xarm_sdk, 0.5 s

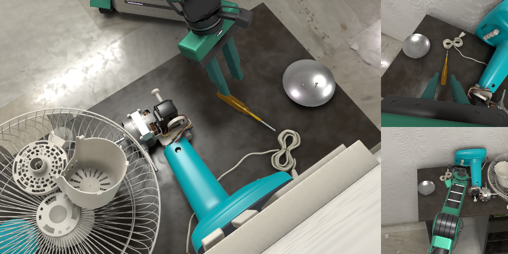R 993 380 85, 20 35 -92, 88 -47 1, 36. Camera 1404 372 901, -34 -6 -94, -17 98 0
arm.set_servo_cartesian([992.6, 379.8, 84.8, 179.5, -23.8, 62.2])
arm.set_gripper_position(240)

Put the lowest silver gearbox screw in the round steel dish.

arm.set_servo_cartesian([986.2, 327.5, 84.6, 191.3, -28.7, 51.3])
arm.set_gripper_position(67)
